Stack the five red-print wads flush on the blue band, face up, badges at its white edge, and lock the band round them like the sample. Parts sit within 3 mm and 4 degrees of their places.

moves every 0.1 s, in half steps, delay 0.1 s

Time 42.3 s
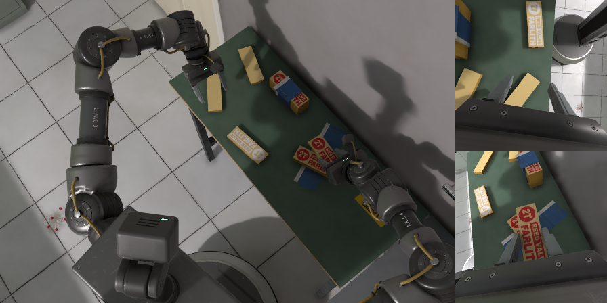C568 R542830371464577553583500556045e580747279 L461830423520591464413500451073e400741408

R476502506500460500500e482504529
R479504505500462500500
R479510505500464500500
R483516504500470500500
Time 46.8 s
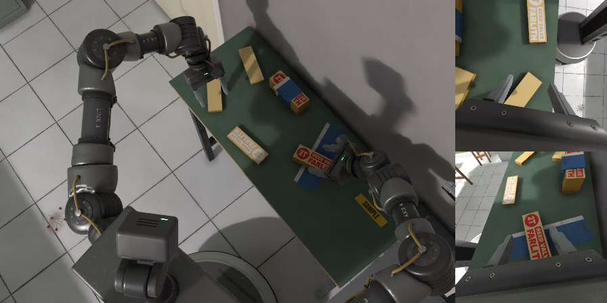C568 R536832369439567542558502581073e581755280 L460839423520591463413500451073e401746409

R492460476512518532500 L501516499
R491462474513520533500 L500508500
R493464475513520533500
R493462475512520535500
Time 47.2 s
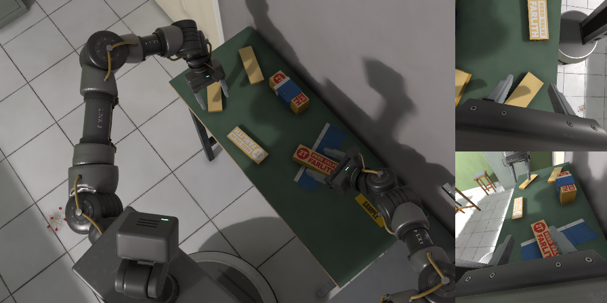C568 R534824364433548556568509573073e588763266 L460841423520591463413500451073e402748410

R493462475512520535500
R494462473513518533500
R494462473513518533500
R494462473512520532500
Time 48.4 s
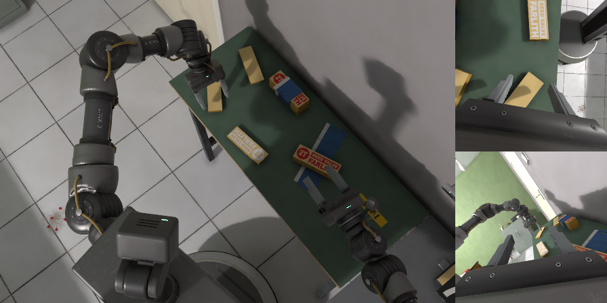C568 R532801349450488586575543550073e591789235 L460841423520591463413500451073e402748410

R499488489505508512500
R500494494503504505500
hold
hold
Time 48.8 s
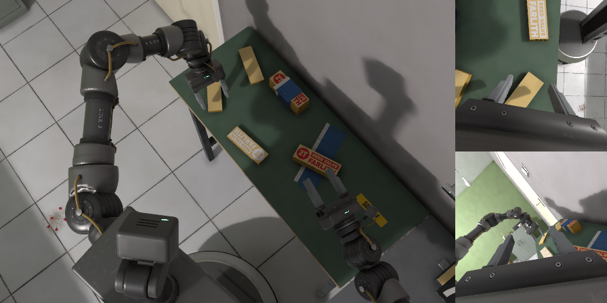C568 R532800347454483587574546548073e591792233 L460841423520591463412500452073e402748410

hold
L499506499
L499514499
L499526499
L500530500
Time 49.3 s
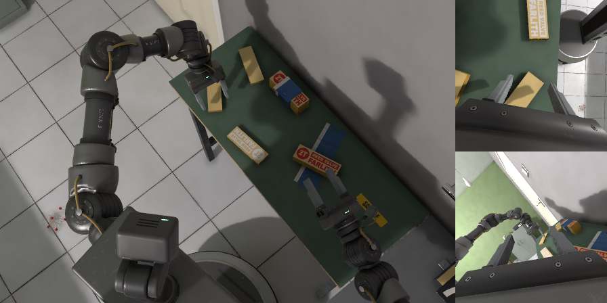C568 R532800347454483587574546548073e591792233 L460843423520591463412500452073e402749410

L500526500501500501500
L500518500
hold
hold
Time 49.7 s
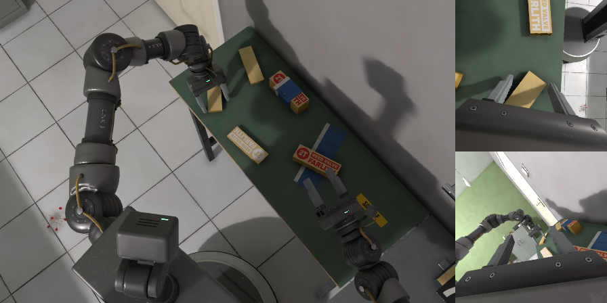C568 R532800347454483587574546548073e591792233 L460848423520591464412500452073e403752410

hold
L500500500500500500468
hold
hold
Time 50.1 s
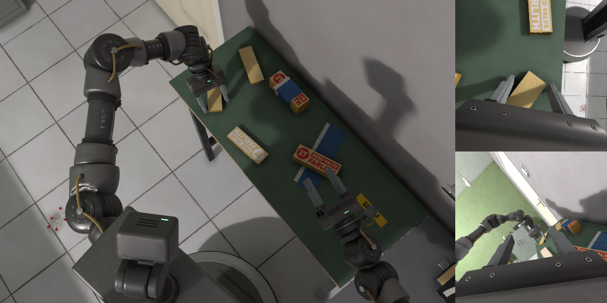C568 R532800347454483587574546548073e591792233 L460848423520591464412500452055e403752410

hold
hold
hold
L500498500500500500494
L500490500
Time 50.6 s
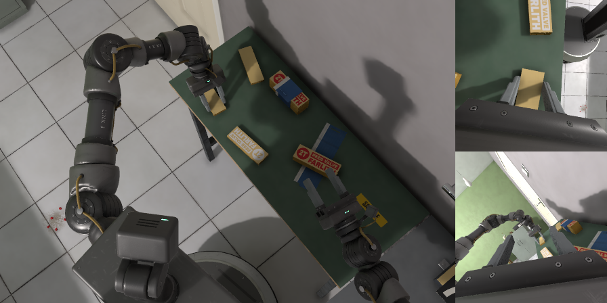C568 R532800347454483587574546548073e591792233 L460848423520591464412500452045e403752410

R500498500 L501480499
L504468496497496500500
R501498499 L508460491493494502500
L516458485488490505500
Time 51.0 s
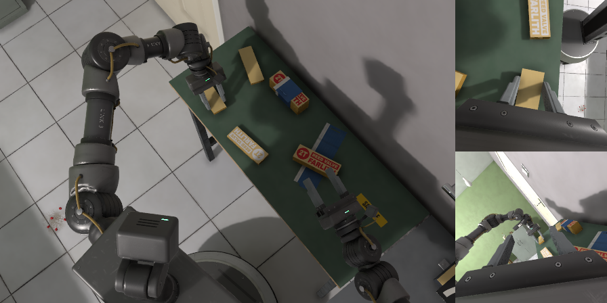C568 R532800347454483587574546548073e591791233 L461842422520590462413498450045e402749410

L524462479481484507500
L528470474476480508500
L531478471472476510500
L535480470472476510500
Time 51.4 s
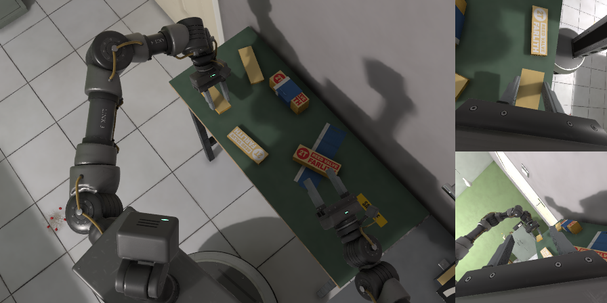C568 R532800347454483587574546548073e591791233 L466836417521585452421485440045e407749410

L536482468472476510500
L538480470471476509500
L536480468469476510500
L535480470469474510500
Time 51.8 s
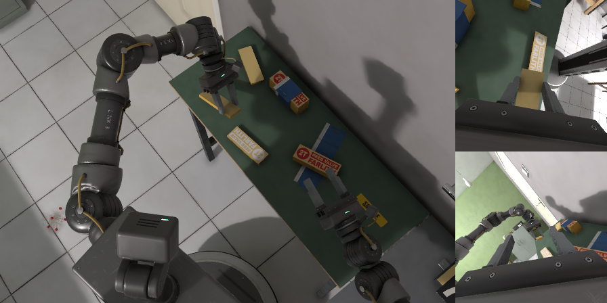C568 R532800347454483587574546548073e591791233 L474832411524575439434467433045e412752410

L538480470472474510500
L537480471472476510500
L537480471472476510500
L538480470471476509500
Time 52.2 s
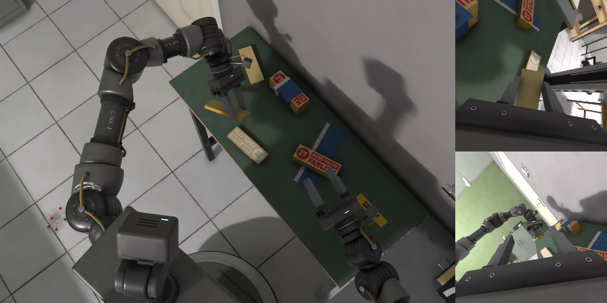C568 R532800347454483587574546548073e591791233 L481828405530564430450448431045e414758410

L539480471471474509500
L538480472471474509500
L538478472472474510500
L537478474472476510500
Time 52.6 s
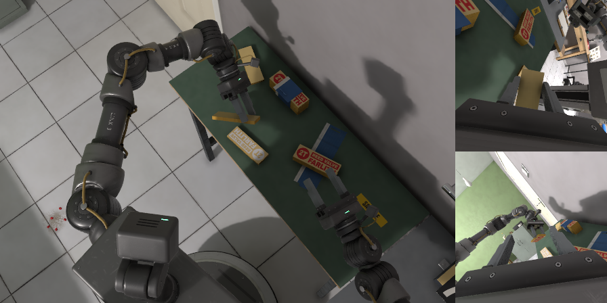C568 R532800347454483587574546548073e591791233 L489824399539552424466432435045e411766411

L538478472469476510500
L538480472471476509500
L537480474471474509500
L537480474471474509500
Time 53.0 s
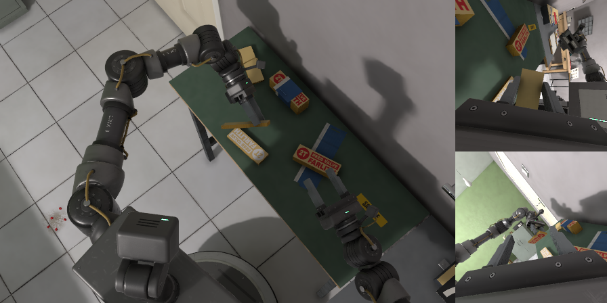C568 R532800347454483587574546548073e591791233 L497820393549540422482417446045e408776410

L538480475471474509500
L538480475472476510500
L538480475471476512500
L538478475469474510500
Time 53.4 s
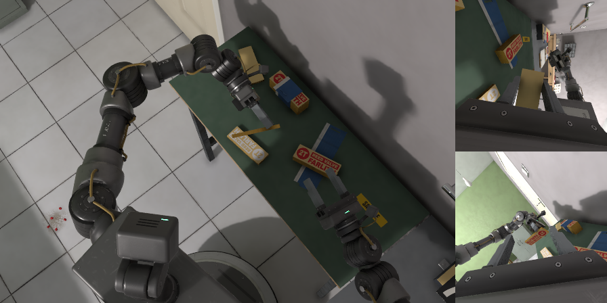C568 R532800347454483587574546548073e591791233 L505816388560529425497407462045e405788409

L538480478471474509500
L538480478471474509500
L538480475471476509500
L538480475471476509500
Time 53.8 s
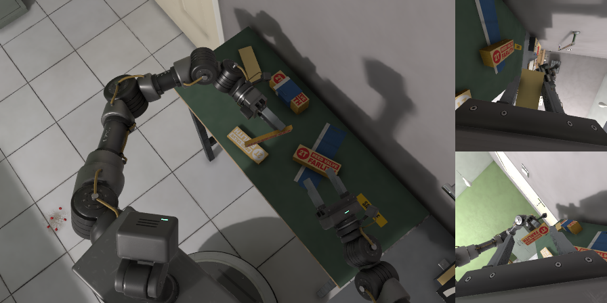C568 R532800347454483587574546548073e591791233 L513812383571519432509402482045e402799405

L540480476471474512500
L538482478471474512500
L538482478471474509500
L537482477471476509500
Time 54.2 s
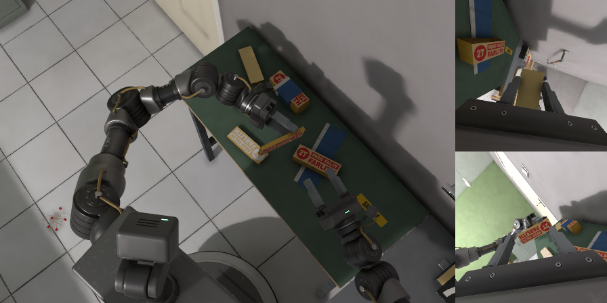C568 R532800347454483587574546548073e591791233 L521808378581512443518402505045e403809401

L536482478472476510500
L533484481474478509500
L527486484478480507500
L521490489485486505500
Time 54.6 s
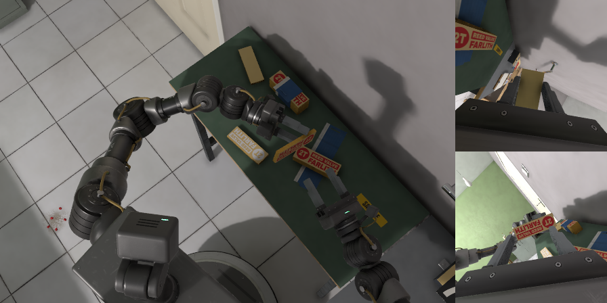C568 R532800347454483587574546548073e591791233 L528805374589508454521406526045e405815397

L512494492489492503500
L505498497
L501498499
hold
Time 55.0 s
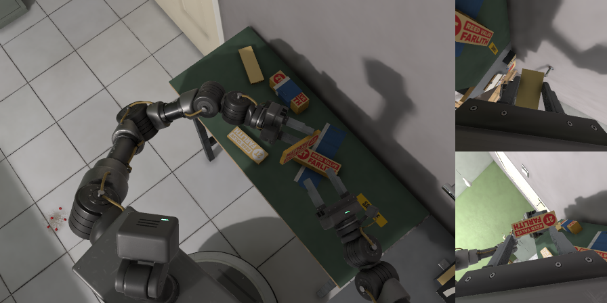C568 R532800347454483587574546548073e591791233 L529804373590507457522408531045e406817396

hold
R500498503499500504500 L500498500503496500500
R500498506495500509500 L497498500505494497500
R499498510490502518500 L496496502510488495500
R498498514487502523500 L495494503514484494500
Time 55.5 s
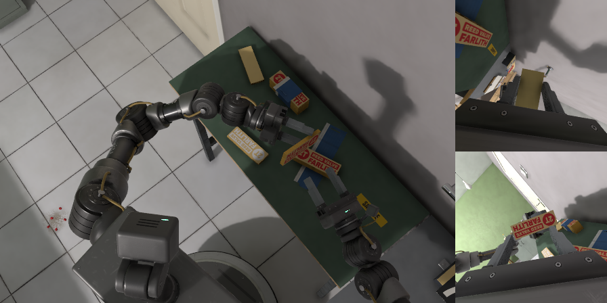C568 R532799348456483588571553546073e591792234 L529804373592507461519406529045e405818395

R498498517485502529500e498502517 L493492502517482493500
R498500520482502532500 L492490503519480490500
R498500520482502532500 L492492503519480490500
R498500520482502532500 L490492502519480490500
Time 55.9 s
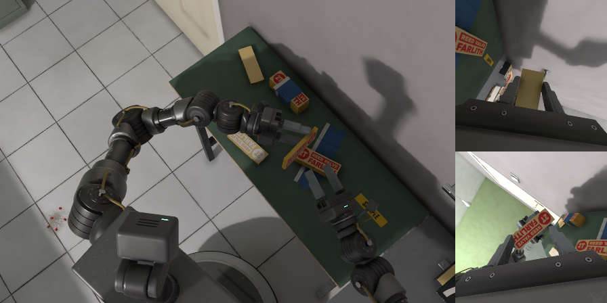C568 R532799352460484590558572538073e590793238 L527802374597505475510402518045e402820393

R498498520481502534500 L492492500519478490500
R498498520481502534500 L492490500519478490500
R498498520482502532500 L492490500519480490500
R497500519482502532500 L492490503518480492500
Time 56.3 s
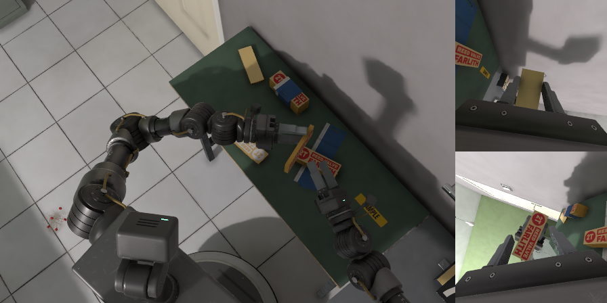C568 R531799356465487593540588527073e590794241 L526800374600501490502400505045e399825390

R498500520482502532500e500496518 L492490503516480491500
R498500520482504532500e500492521 L492492503515482492500
R498498520482504532500 L494494500511488494500
R494498519483502531500 L496494502508492497500
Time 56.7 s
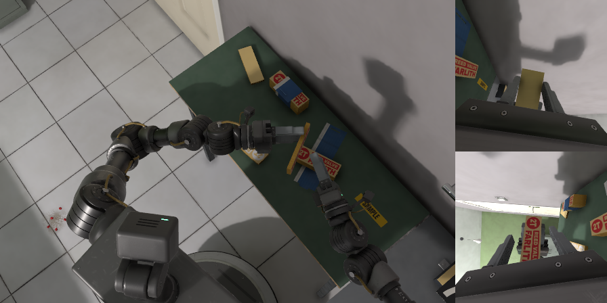C568 R531799361469491595518597515073e589793245 L524798375600496502496400495045e399831385

R486500519486502525500 L497498500504496498500
R476500518490500518500 L500498500501498499500
R466500518495500509500 L500500500
R464500516497500503500
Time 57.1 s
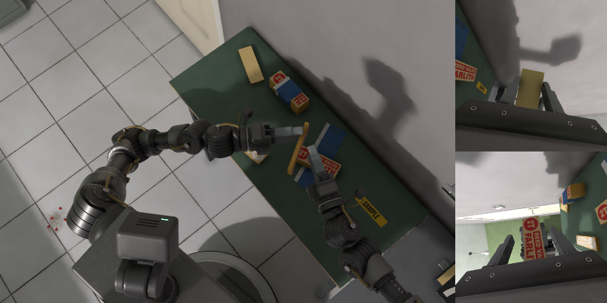C568 R527799364471494595505600508073e588794251 L524798375600495504496400493045e399832384

R468500512
R478500507
hold
hold
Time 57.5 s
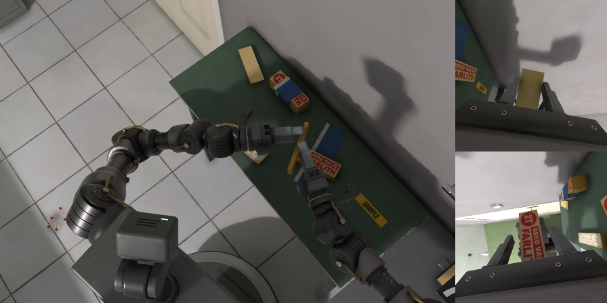C568 R522799366471494596505600507073e586796255 L524798375600495504496400493045e399832384

hold
R500498500500500500468
hold
hold
hold
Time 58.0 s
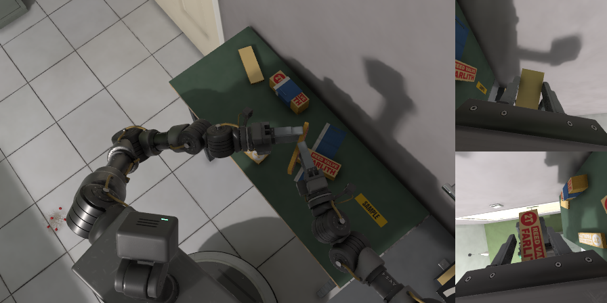C568 R522799366471494596505600507049e586796255 L524798375600495504496400493045e399832384

hold
hold
R500500500500500500494
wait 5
L500500500500500500528
hold
hold
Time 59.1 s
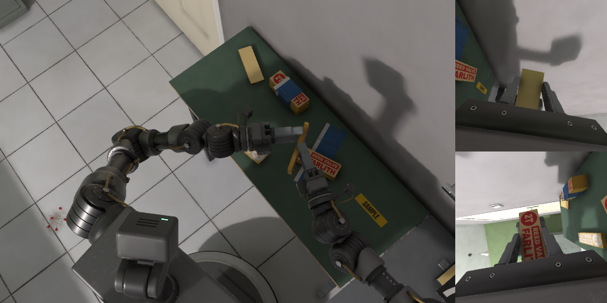C568 R522799366471494596505600507045e586796255 L524798375600495504496400493051e399832384

hold
hold
hold
R501500499 L494500500
R510500495 L486500504
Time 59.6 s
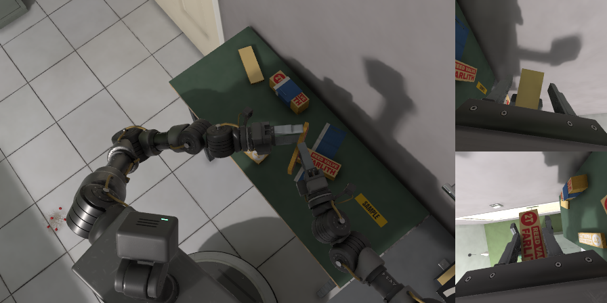C568 R522799366471495596505600507045e586796255 L524798375600495504496400493073e399832384

R517502493503498497500 L475500513501500501500
R521504495502494491500 L464504522502498504500
R521508497505490486500 L459508533501494511500
R517510499506486478500 L460514548502490518500
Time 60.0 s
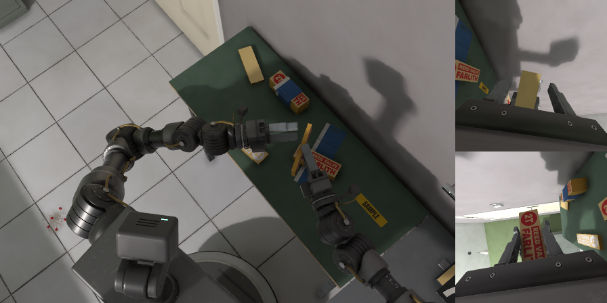C568 R526799365468494595508599509045e588794251 L518799378600498505498400492073e391828387

R511514499508482473500e508474497 L468518560504486525500
R507516504508480470500e509472502 L475524567506484529500
R505518507510480471500e505476510 L478528569505482534500
R503518505510480471500 L480528571506480535500
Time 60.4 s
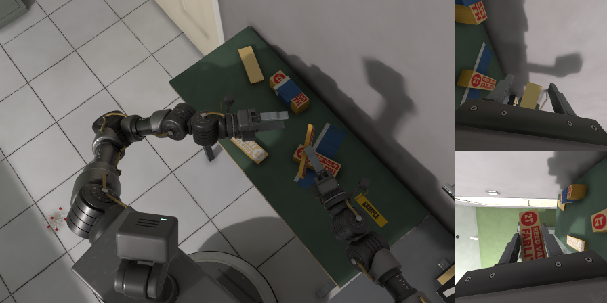C568 R528803366454497589527595517045e590789251 L512804392597518517520403489073e387817395

R502518504510480468500 L479526572506480535500
R502518504510480468500 L480526571506480535500
R503518505510480468500 L479526572505480537500
R505520507510480468500 L479526572505480537500
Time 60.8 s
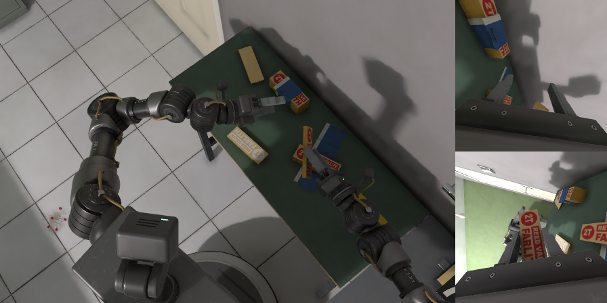C568 R528806367443502582542587527045e590784254 L508809405588537529541409489073e390804402

R505518507510480468500 L477526571505480537500
R503518505508480470500 L476526569505480537500
R504520504510480468500 L476524572505480537500
R504520504511480470500 L476524572508480536500
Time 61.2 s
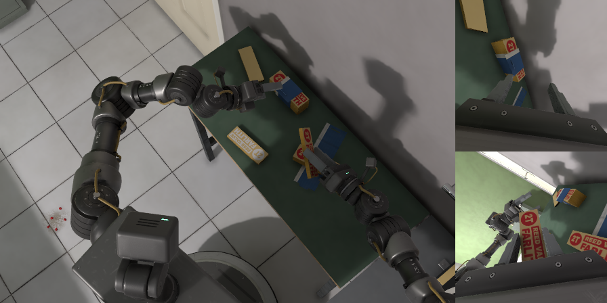C568 R529810368433510574555574539045e590779258 L504814420572555542563423493073e398794407

R504520504510480468500 L477524568506482535500e548438516
R506520505508480470500 L474524568505480537500e546426517
R506520505508480470500 L473520570505480537500e550422513
R504520504510480468500 L474520568505480537500e554428508
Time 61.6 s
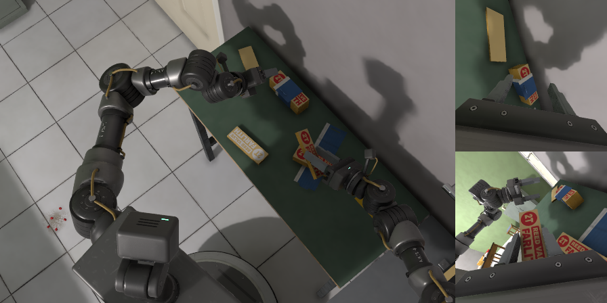C568 R530814369427521565563558552045e588774264 L499819434550568554581441500073e407781410

R506520505510480468500 L474522568506480535500e558432501
R506522505510480468500 L473522567506480535500e559436499
R507520507510480468500 L473522567506482535500e563444492
R507518507510480468500 L474518568506482535500e571450486
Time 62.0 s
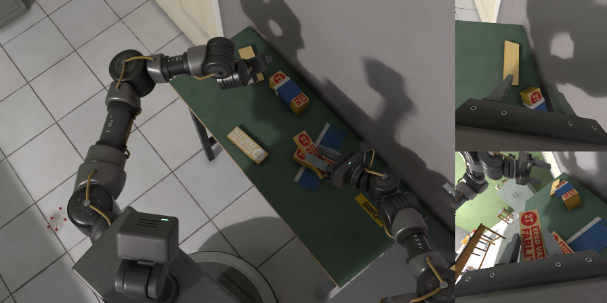C568 R531819370424534556565539565045e586767271 L494823449524575562592463510073e419768409

R506520505510480471500 L474520565506480535500e582458480
R507522504508480470500 L474520565505480537500e595466472
R509520505510480468500 L477516562505482534500e593482468
R509520505510480468500 L479514554506484529500
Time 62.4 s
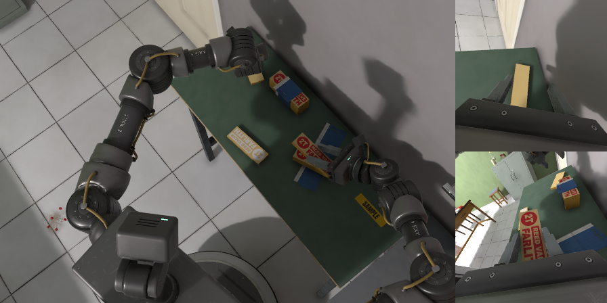C568 R533823371426547548562521576045e583760278 L488827463496575566597486522073e436761404

R509524505510482471500 L484512542506488524500
R509528505507484474500 L490510526504492517500
R504532504506486478500e486500522 L495506514502496510500
R503532503505490486500e490510518
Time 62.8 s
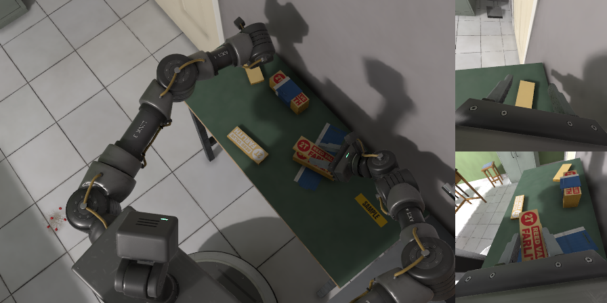C568 R535828372430559542554505584045e579756283 L485828471480571568596499529073e447763399

R501530501502494491500e494510510
R501524501 L501502499
R499516499
hold
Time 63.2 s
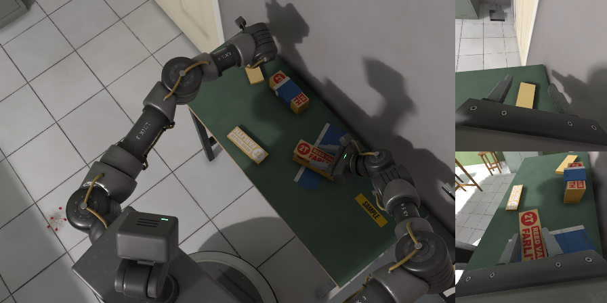C568 R535834373432562540551500586045e578759285 L485829471479570568595500530073e447764399

hold
hold
hold
R501506499
R501512499
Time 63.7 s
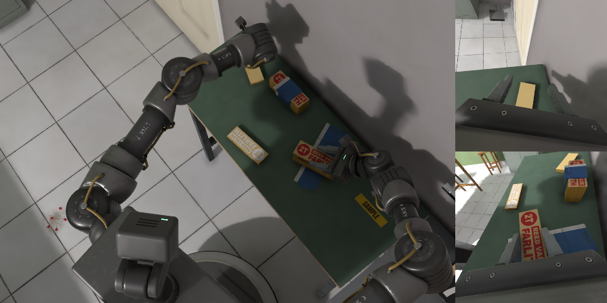C568 R535834372432562540551500586045e578759285 L485829471479571568596500530073e447764399

R501518499
R500520500503500500500
R500518500e503522497
R500512500e503520497
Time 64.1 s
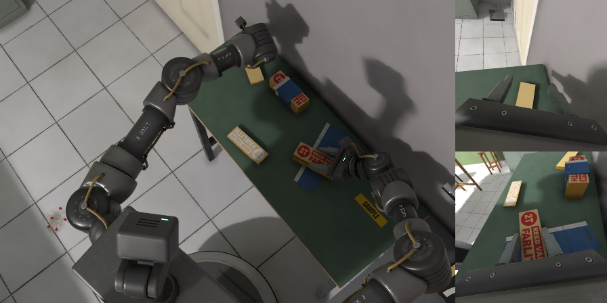C568 R535838372432561540551500586045e578762285 L485829471479571568596500530073e447764399

R500506500e503514497
hold
R499502499
hold
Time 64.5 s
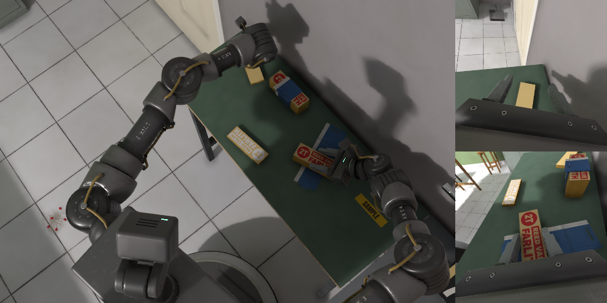C568 R535839372432561540551499586045e579764285 L485829471479571568596500530073e447764399

hold
R500502500500498500528
hold
hold
R500500500
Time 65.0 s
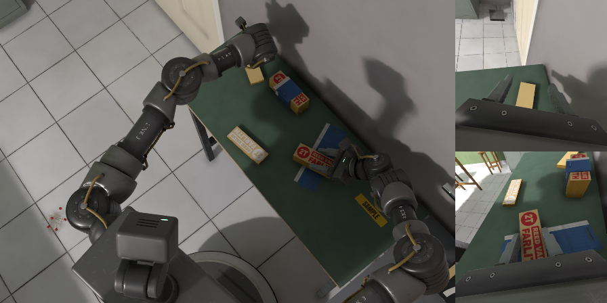C568 R535840372432561540550500587057e578764285 L485829471479571568596500530073e447764399

hold
hold
R500494500 L500504500
R500486500 L501510499
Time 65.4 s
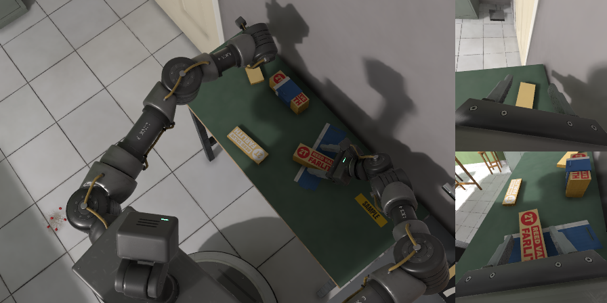C568 R535839372432561540550499587073e578764285 L485829471479571568596500530073e448764399

R499472499500502503500 L501522496
R498462493502506507500 L501532496
R496454486502510513500 L500538497
R495452482504512520500 L501538499
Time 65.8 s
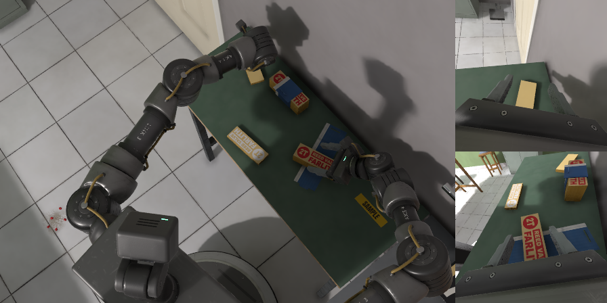C568 R535834372431559542552500585073e581761281 L485834471479571568596500530073e448768398

R495452479507516525500 L500532497
R494456473507520531500 L501522499
R495458469508522534500 L500512500
R494460468509522532500 L500504500
